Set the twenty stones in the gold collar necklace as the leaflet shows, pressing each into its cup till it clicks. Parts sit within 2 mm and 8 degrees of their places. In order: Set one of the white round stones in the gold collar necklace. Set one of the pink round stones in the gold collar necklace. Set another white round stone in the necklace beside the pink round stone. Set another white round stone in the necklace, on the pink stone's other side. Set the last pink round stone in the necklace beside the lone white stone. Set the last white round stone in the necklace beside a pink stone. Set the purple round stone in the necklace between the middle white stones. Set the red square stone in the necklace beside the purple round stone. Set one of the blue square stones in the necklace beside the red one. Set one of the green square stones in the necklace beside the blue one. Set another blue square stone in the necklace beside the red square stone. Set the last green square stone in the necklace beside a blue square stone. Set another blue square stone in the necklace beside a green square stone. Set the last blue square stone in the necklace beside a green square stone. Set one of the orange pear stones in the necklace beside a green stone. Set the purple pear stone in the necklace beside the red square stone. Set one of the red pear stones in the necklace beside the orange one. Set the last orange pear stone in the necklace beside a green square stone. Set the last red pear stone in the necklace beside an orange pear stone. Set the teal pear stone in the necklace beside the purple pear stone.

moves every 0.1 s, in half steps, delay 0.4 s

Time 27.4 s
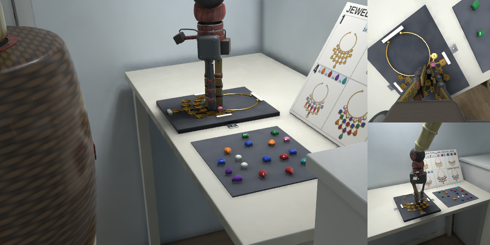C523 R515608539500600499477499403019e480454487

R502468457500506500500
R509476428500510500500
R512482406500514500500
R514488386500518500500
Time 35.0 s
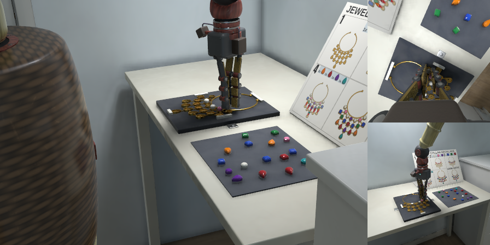C523 R525607532500600499431500427011e485453482

hold
hold
R499510498
R499516498
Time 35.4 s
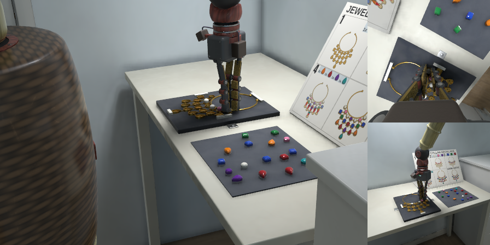C523 R525608532500600500431500427011e485453482

R499518498
hold
hold
R499508498
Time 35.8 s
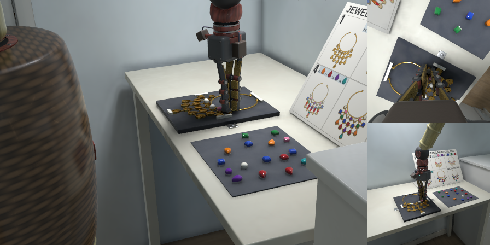C523 R525608532500600500431500427011e485454483

R499500498502500500510
R499498498502500500508
hold
hold
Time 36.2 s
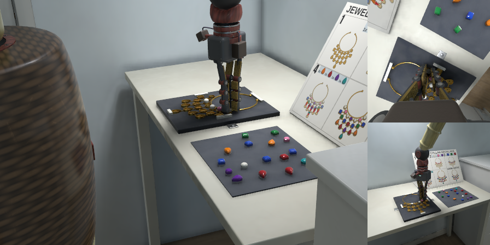C523 R525608532500600499431499427011e485455483

hold
Re504502511
R499494498
R499482498
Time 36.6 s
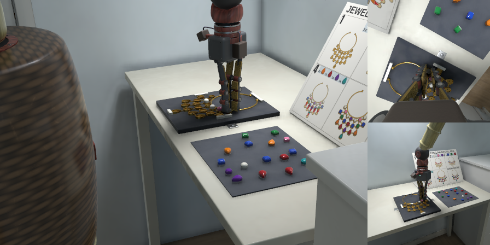C523 R525608532499600500431499427015e485454482

R501468494
R508462483
R518468467500502500500
R534476444500504500500
